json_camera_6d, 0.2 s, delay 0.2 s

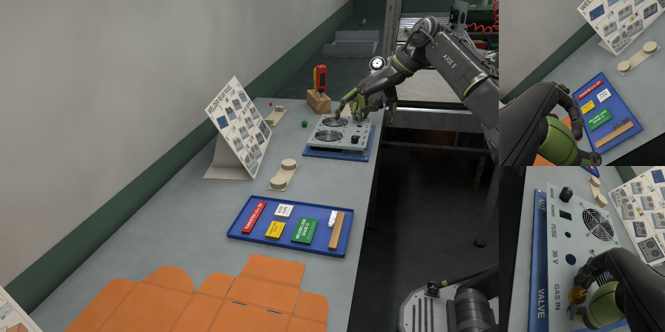R 481 -209 1648, 6 89 46, -78 33 -54, 30, tips 15 25 125, 24 69 126, 6 70 125, -10 40 66, -21 39 59. L 301 -117 944, 8 88 47, 93 11 -36, 61, tips 14 -6 125, 19 -31 88, 4 -132 119, -9 -33 67, -19 -34 62. Base. Camera 690, -7 -88 -47
{"right": {"position": [0.481, -0.209, 1.648], "rotation": [0.625, 0.326, -0.709, -0.778, 0.326, -0.536], "gripper": 0.030, "thumb": [0.015, 0.025, 0.125], "index": [0.024, 0.069, 0.126], "middle": [0.006, 0.070, 0.125], "ring": [-0.010, 0.040, 0.066], "little": [-0.021, 0.039, 0.059]}, "left": {"position": [0.301, -0.117, 0.944], "rotation": [0.370, -0.465, 0.804, 0.925, 0.109, -0.363], "gripper": 0.061, "thumb": [0.014, -0.006, 0.125], "index": [0.019, -0.031, 0.088], "middle": [0.004, -0.132, 0.119], "ring": [-0.009, -0.033, 0.067], "little": [-0.019, -0.034, 0.062]}, "base": [0.000, 0.000, 0.000]}

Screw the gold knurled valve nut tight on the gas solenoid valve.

{"right": {"position": [0.480, -0.208, 1.648], "rotation": [0.625, 0.327, -0.709, -0.779, 0.319, -0.540], "gripper": 0.015, "thumb": [0.015, 0.030, 0.125], "index": [0.024, 0.058, 0.126], "middle": [0.006, 0.061, 0.126], "ring": [-0.010, 0.040, 0.066], "little": [-0.021, 0.039, 0.059]}, "left": {"position": [0.300, -0.117, 0.944], "rotation": [0.370, -0.464, 0.805, 0.925, 0.108, -0.363], "gripper": 0.061, "thumb": [0.014, -0.005, 0.125], "index": [0.019, -0.031, 0.088], "middle": [0.004, -0.132, 0.119], "ring": [-0.010, -0.033, 0.067], "little": [-0.018, -0.034, 0.062]}, "base": [0.000, 0.000, 0.000]}
